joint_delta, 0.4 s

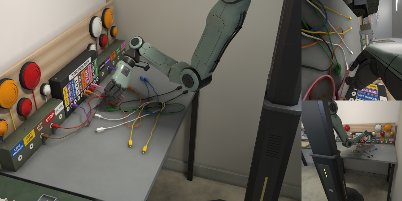R joints 26 14 86 54 -102 -140, 590 -45 68, 60 24 -76, -37 93 0, 10, tips 20 35 149, 21 77 150, 8 52 90, -13 49 80. Torso joints 761. Base. Camera -56 1116 880, 30 -79 -54, -94 -35 -1

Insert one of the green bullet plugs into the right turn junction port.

R494506474496526495499t500500500i500500500m500500500r500500499 B500500500
